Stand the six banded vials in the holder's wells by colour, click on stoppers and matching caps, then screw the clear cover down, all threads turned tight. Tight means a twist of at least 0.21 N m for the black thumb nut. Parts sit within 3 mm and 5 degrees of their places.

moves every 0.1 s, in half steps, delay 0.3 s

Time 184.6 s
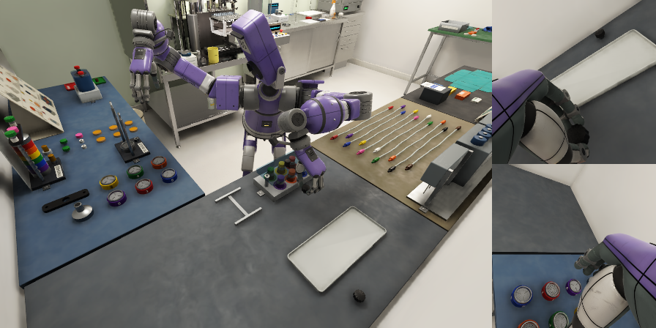C540 R419591452500600500494500400096t515488623i521606624m504606625r487607622e413589533 L551644395500600499429500570020t516471624i524435625m506435625r490460559e600600449

L521480620503450499500e504432547
L518486608504456501500e506446542
L513498578504470501500
L511508552503480499500
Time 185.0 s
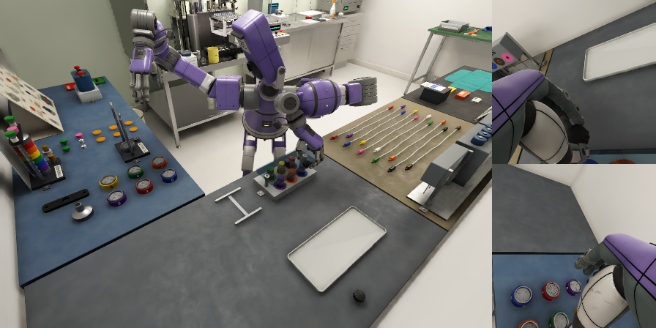C540 R419591451500600500494500400096t515488623i521606624m504606625r487607622e413589533 L556639420500600499409501541020t516471624i524435625m506435625r490459556e602589456

L505510523
L502504507
hold
L500500500502500501500
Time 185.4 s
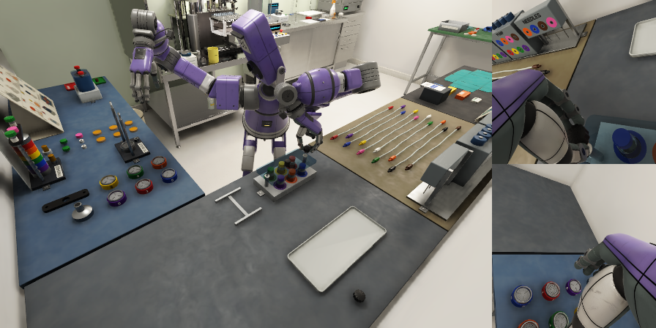C540 R419591452500600500494500400096t515488623i521606624m504606625r487607622e413589533 L559638438500600499402500518020t516471624i524435625m506435625r490458556e604581462

L500502500
L497508501
L497516501
L499516502
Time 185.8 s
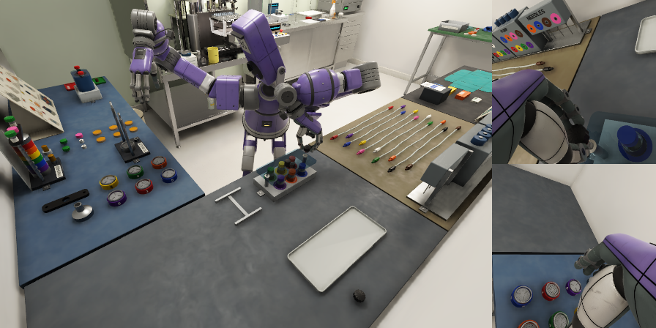C540 R419591452500600500494500400096t515488623i521606624m504606625r487607622e413589533 L559639439500600500401500517020t516471624i524435625m506435625r490458556e604581462

L500514500
L500508500
L500502500501500503500
hold
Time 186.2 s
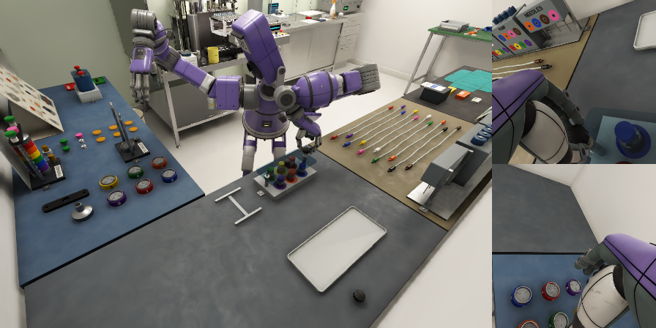C540 R419591451500600500494500400096t515488623i521606624m504606625r487607622e413589533 L559642439500600500401500517020t516471624i524435625m506435625r490458556e604582462

hold
L499500502500518500500
L499500502500542500500
L500502500500574500500
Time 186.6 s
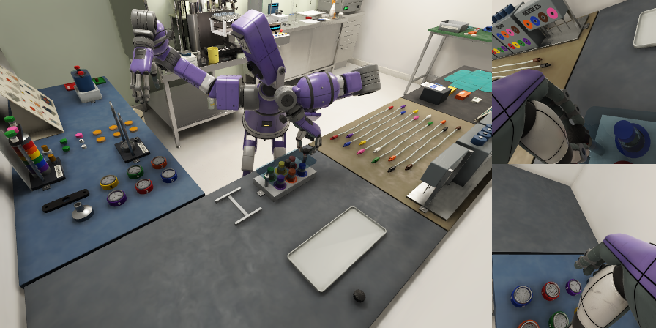C540 R419591451500600500494500400096t515488623i521606624m504606625r487607622e413589533 L559642439499600501401499517020t516471624i524435625m506435625r490458556e604583461

L500502500499600502500
L500502500499614502500e587552523
L500502500499614502500e596580522
L500500500499614502500i498509497m500509497r500499500e597596531
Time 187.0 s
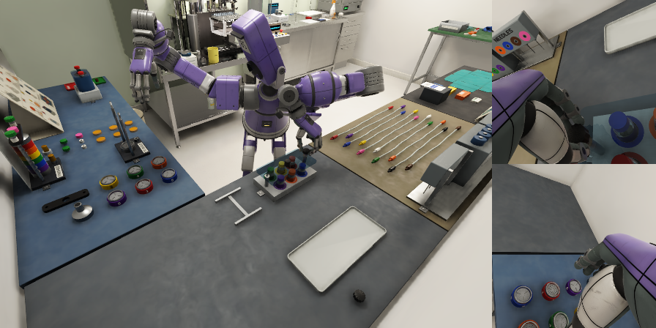C540 R419591452500600500494500400096t515488623i521606624m504606625r487607622e413589533 L559642439500600501415500553020t517470624i524435625m506436625r490458556e609584463

L500500500499612502500
L500502500500614500500
L500502500500616500500
L500500500499614502500
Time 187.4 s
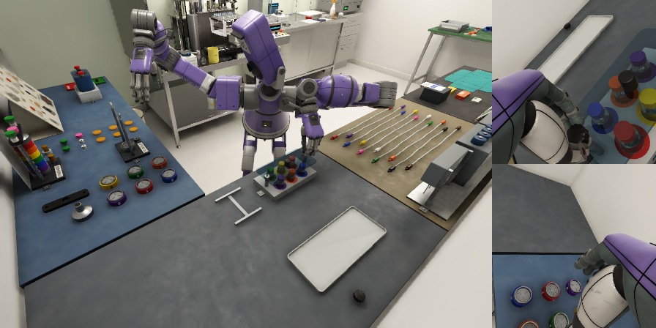C540 R419591451500600500494500400096t515488623i521606624m504606625r487607622e413589533 L559642439499600501482499598020t516470624i524435625m506436625r490457556e628599468

L500500500499616502500
L500500500499616502500
L499500497499616502500
L498500499498616499500e477510461
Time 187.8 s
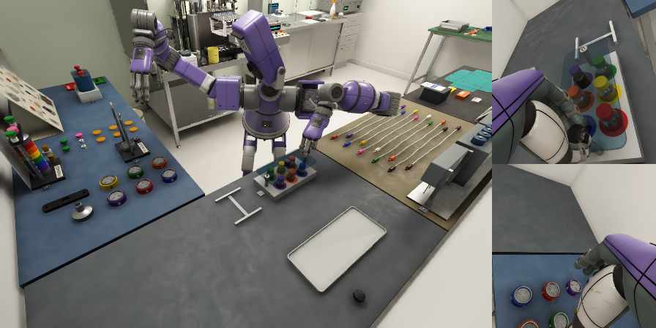C540 R419591451500600500494500400096t515488623i521606624m504606625r487607622e413589533 L559642439500600501569499573020t516470624i524435625m506436625r490457556e644616481

L498502499498614499500
L498502499500614500500
L498500499500618500500e440502424
L498498499500616500500
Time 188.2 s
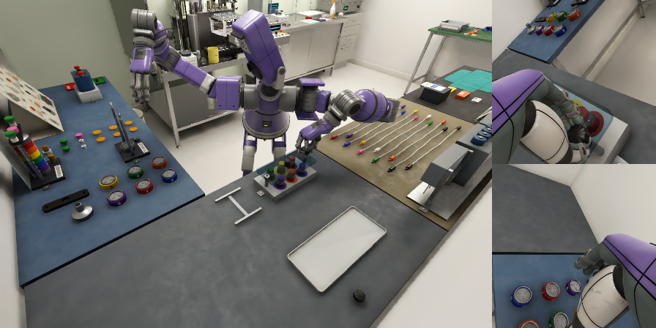C540 R419591451500600500494500400096t515488623i521606624m504606625r487607622e413589533 L559642438500600500600500509020t517471624i524435625m506436625r490457556e642619477

L497496501500610500500e429488434
L497496501500572500500
L499496502
Lt498483494m499507497
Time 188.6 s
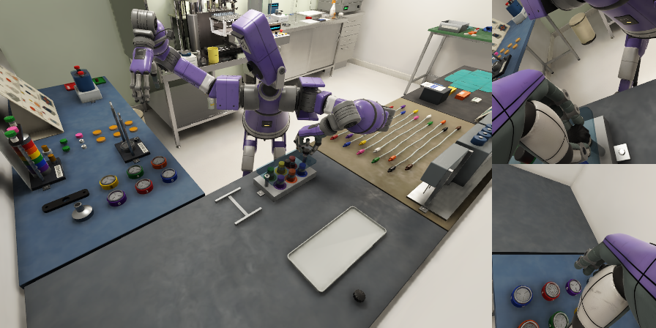C540 R419591451500600500494500400096t515488623i521606624m504606625r487607622e413589533 L559642438499600501574501433020t517471624i524435625m506436625r490457556e630620463

L499496502499500497500
Lt498487496i499507498m500505498
L499500502t500495499i500502499m501502499
L499502502498494499500t500501500i500499500m501499500
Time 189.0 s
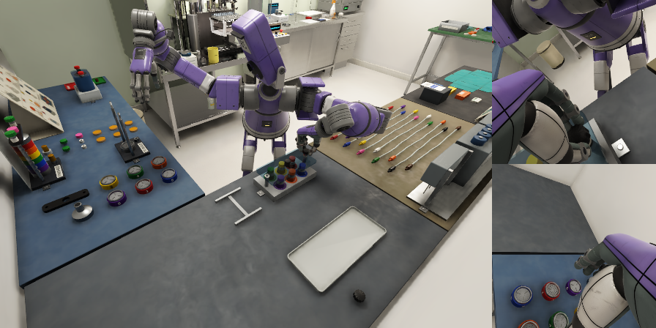C540 R419591451500600500494500400096t515488623i521606624m504606625r487607622e413589533 L559642438499600501558501418020t517471624i524435625m506437625r490457556e624619457

L501502503500476500500t500501500i500498500m500498500
L502502501501452498500t500501500i500498500m500498500
L502502501501422498500t501501500i500497500m500497500
L502500501500398500500t500503500i500496500m500495500r500501501e566494569
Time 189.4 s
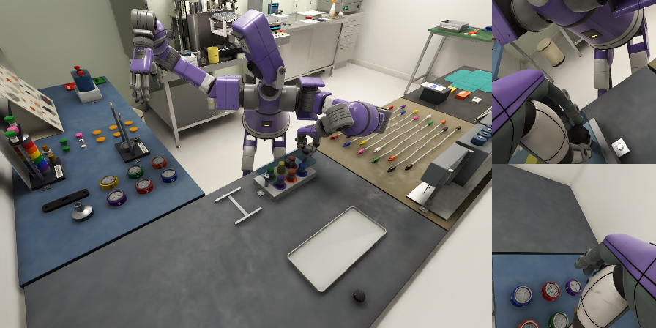C540 R419591451500600500494500400096t515488623i521606624m504606625r487607622e413589533 L559642438499600500561500421023t517473624i524434625m506436625r490457556e625619458

L501500503500388500500t499503500r500501505
L500500500500386500500t498502500m500497500r500501505
L500500500500386500500t498501500r500501505
L500500500499386502500r500501505e533488556
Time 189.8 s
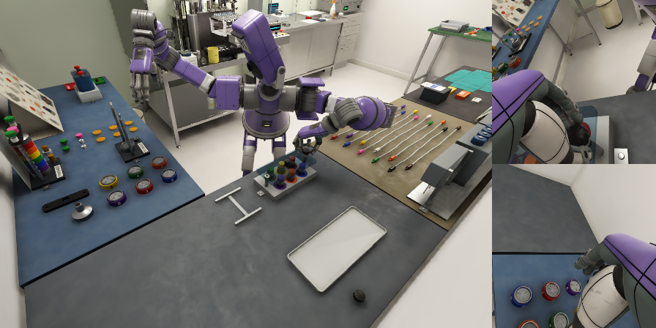C540 R419591451500600500494500400096t515488623i521606624m504606625r487607622e413589533 L559643439500600500595500469030t517475624i524430625m506431625r490458557e634619467

L499500502499386502500r500501504
L499498502500388500500r500501503
L498498499500388500500
L498500499500388500500
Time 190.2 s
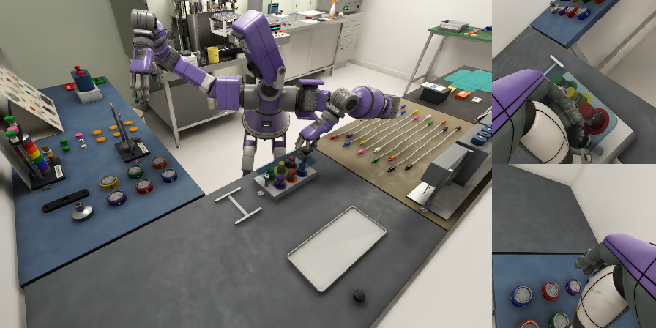C540 R419592451500600500494500400096t515488623i521606624m504606625r487607622e413589533 L559643439500600501587499549032t515477624i524429625m506429625r490459564e643617480

L498500499500386500500
L498498499500384500500
L498500499500386500500
L500500500501384498500e402432440
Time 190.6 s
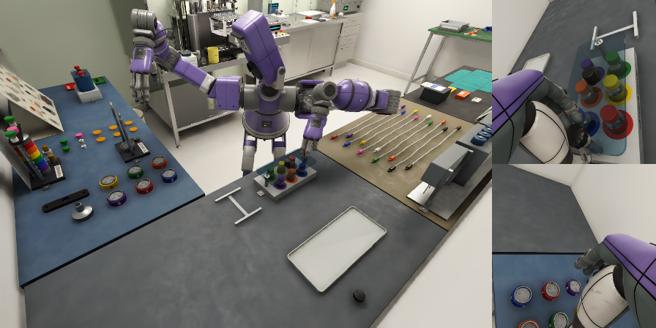C540 R419591452500600500494500400096t515488623i521606624m504606625r487607622e413589533 L559643439500600501524499597032t515477624i524429625m506429625r490460566e640611478

L500500500503384499500e399436454
L500500500503384499500e408434473
L498502499503384499500e416436488
L500498500501390498500e428446496
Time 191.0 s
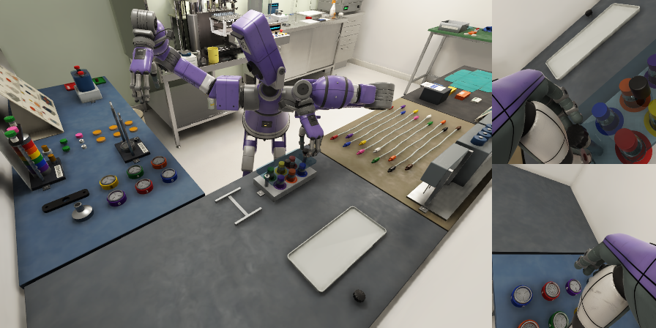C540 R419591451500600500494500400096t515488623i521606624m504606625r487607622e413589533 L559643439499600500445499584032t515477624i524429625m506429625r490460566e623599464

L500498500501428498500
L500500500501470498500
hold
L500500500
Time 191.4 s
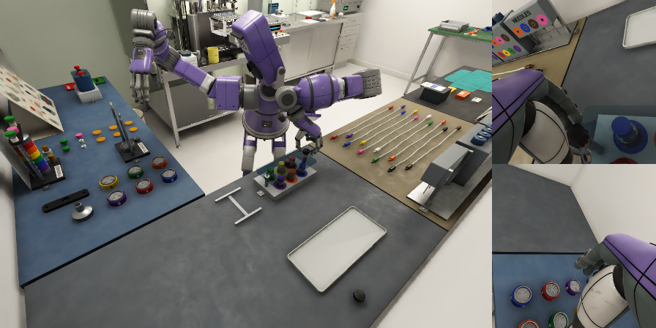C540 R419591452500600500494500400096t515488623i521606624m504606625r487607622e413589533 L559642439499600500402499519032t515477624i524429625m506429625r490460566e606586460

Lt500498500i500501500m500502500
L500500500498502499500t500495500i500504500m500505500
L501500498m500505500
L501498498499504502500t500496500i500504500m500505500
L500500500499504502500t500499500i500504500m500504500
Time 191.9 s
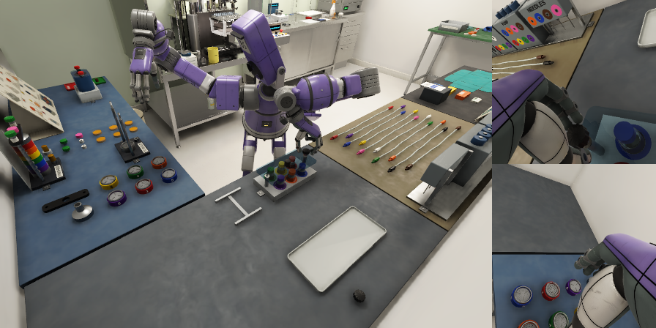C540 R419591452500600500494500400096t515488623i521606624m504606625r487607622e413589533 L559643439500600501401500513031t515476624i524430625m506430625r490460566e604585460

L500500500500510500500t500501500m500500499
L500500500500522500500t500496499i499500500m500502499
L500500500500556500500t500487497i499503499m500506498r500499498e527502513
L500500500500592500500t501480494i499507498m499510497r500500497
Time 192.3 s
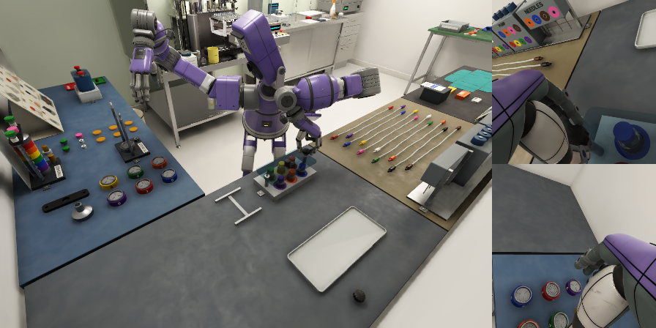C540 R419591452500600500494500400096t515488623i521606624m504606625r487607622e413589533 L559643439500600500401500516023t515473625i524435625m506435626r490460566e605585460

L499500502500612500500t500484495m500508497r500500497
L500500500500616500500t500483495i499508498m500509497r500500497e590554528
L500500500500614500500t500481494i499509497m500510496r500500497e597576531
L500500500499616502500r500500497e601594540
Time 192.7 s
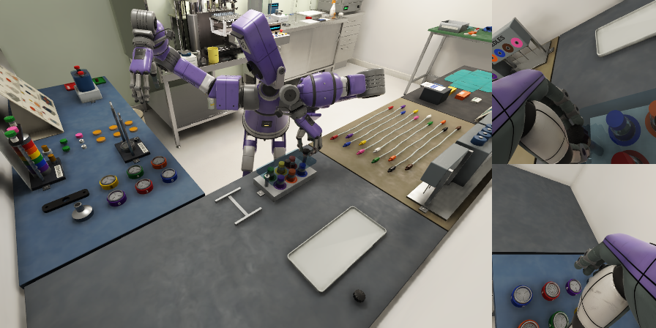C540 R419591452500600500494500400096t515488623i521606624m504606625r487607622e413589533 L559643439500600500421500561020t516471624i523435625m506435625r490460564e610586462

L502500501499616502500r500500497e591600550
L502500501498616499500t501480493r500499497
L503500499498616499500
L501500498500614500500
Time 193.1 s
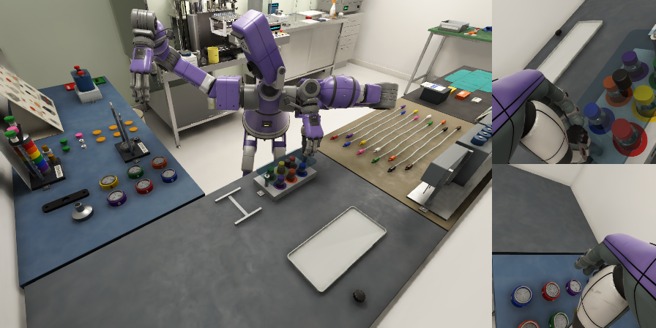C540 R419591452500600500494500400096t515488623i521606624m504606625r487607622e413589533 L559643439499600500491499600020t516471624i524436625m506435625r490460560e630601469

L501500498500616500500t500480494m500510496r500499498
L501500498500614500500
Re500500500 L499500497502616501500e487514475
L498500499502616501500
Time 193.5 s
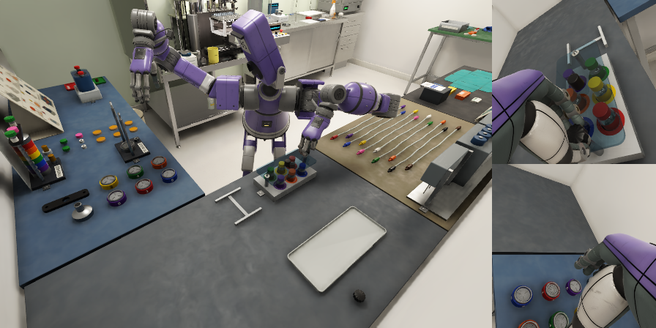C540 R419591452500600500494500400096t515488623i521606624m504606625r487607622e413589533 L559643439500600500568500573020t517471624i524436625m506436625r490459557e643616480

L498500499502616501500t498481493r500499500
L498500499503616499500e442504423
L498500499501618498500
L497500501501612498500e429494427
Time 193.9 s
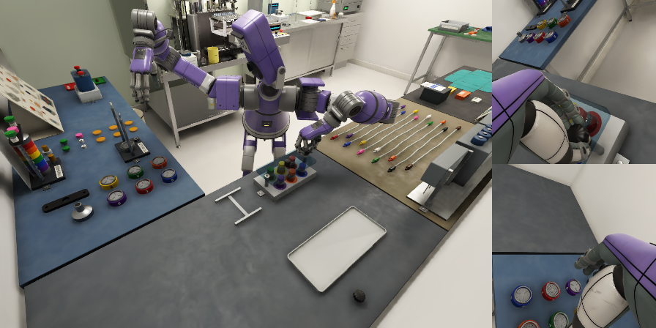C540 R419591452500600500494500400096t515488623i521606624m504606625r487607622e413589533 L560643439500600499600500499020t517470624i524435625m506435625r490458556e641620476

L497498501503578499500
hold
hold
L497498501501502498500
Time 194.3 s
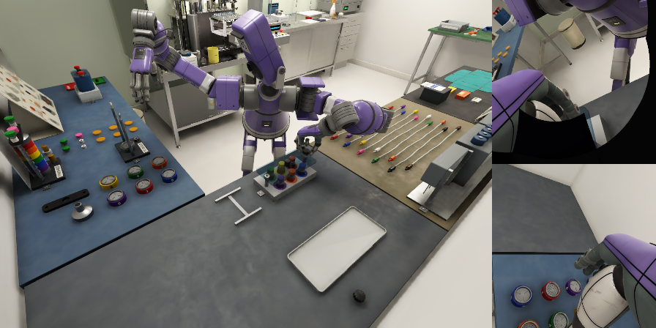C540 R419591451500600500494500400096t515488623i521606624m504606625r487607622e413589533 L559643438499600499569500428020t517470624i524435625m506435625r490457556e629621461

hold
Lt498485495i499507498m500508497
Lt499494498i499503499m500503499
L499500502501496498500t500501500i500499500m500499500
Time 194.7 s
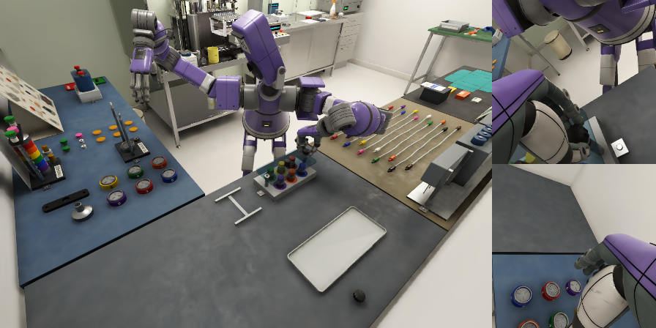C540 R419591451500600500494500400096t515488623i521606624m504606625r487607622e413589533 L559643438499600499565500424020t517470624i524435625m506436625r490457556e626621459

L500500500500478500500
L500500500500454500500t500501500i500498500m500498500e531494529
L500500500500426500500t500501500i500497500m500498500
L502500501500402500500t500503500i500496500m500496500
L501498503502392501500i500498500m500497500e561496574
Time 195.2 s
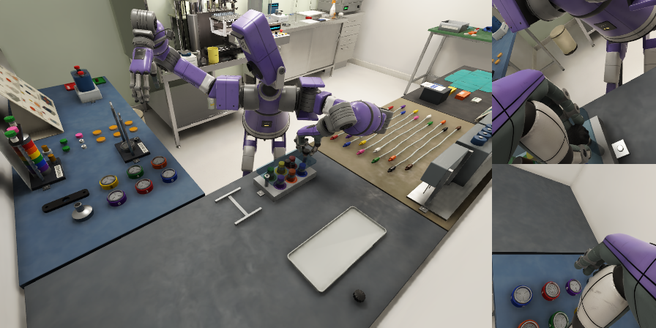C540 R419591451500600500494500400096t515488623i521606624m504606625r487607622e413589533 L559643438500600499572500431024t517473624i524434625m506434625r490457556e627621460

L501498503501388503500m500497500r500501502
L499500502499388502500t499502500r500502506
L500502500500388500500i500499500r500503507e528482551
L500500500500388500500t499501500i500499501r500502506
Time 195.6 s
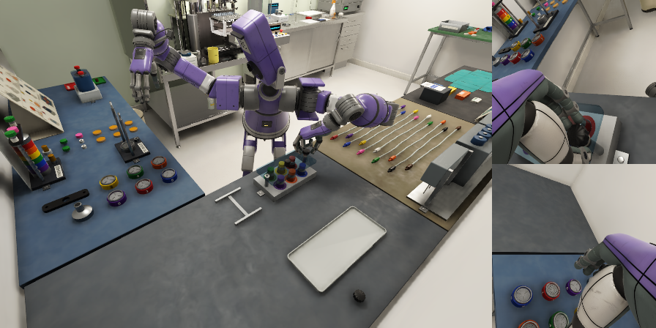C540 R419591452500600500494500400096t515488623i521606624m504606625r487607622e413589533 L559643439501600500600499494030t517475624i524430625m506430625r490457556e638620472

L497498501499386502500r500500504
L497500501499388502500r500500503
L498500499499388502500
L499500497500388500500
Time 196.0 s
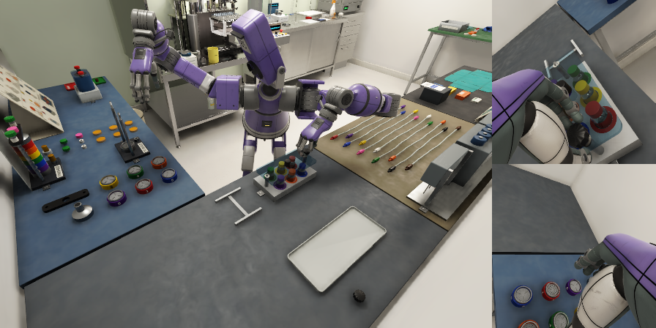C540 R419591452500600500494500400096t515488623i521606624m504606625r487607622e413589533 L560643439501600500573499568033t516477624i524429625m506429625r490460564e644616482

L498500499500386500500
L498498499500388500500e411440430
L500498500502388501500
L500500500503388499500e407438456
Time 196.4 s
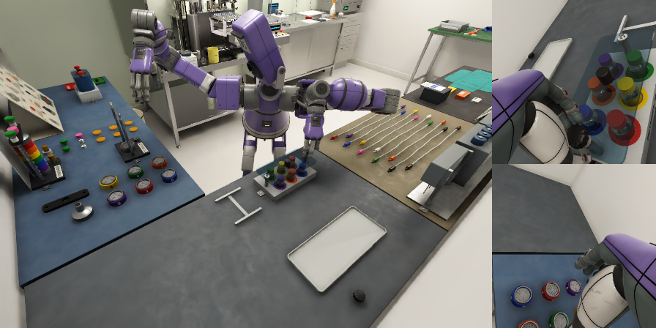C540 R419591452500600500494500400096t515488623i521606624m504606625r487607622e413589533 L559643439500600500501500600033t516477624i524429626m506429625r490460566e637608473

L500500500503386499500e409426478
L500500500501388498500e418428493
L500500500501394498500e432446497
L500500500501428498500
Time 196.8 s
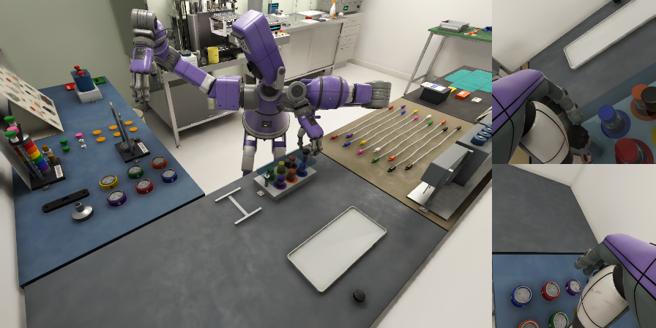C540 R419591451500600500494500400096t515488623i521606624m504606625r487607622e413589533 L559643439499600500428499570033t516477624i524429626m506429625r490460566e618596461

L500500500500472500500
L500500500
hold
hold
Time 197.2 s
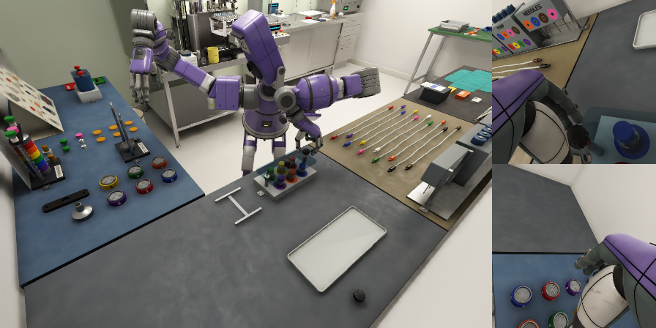C540 R419592451500600500494500400096t515488623i521606624m504606625r487607622e413589533 L559643439500600500401500515033t516477624i524429626m506429625r490460566e605585460

hold
Lt499496500i500506500m500505500
L500500500502502501500
Lt500496500i499507500m500505500
L500500500500504500500t500496500m500505500
L500500500500512500500t500501500i500502499m500501500
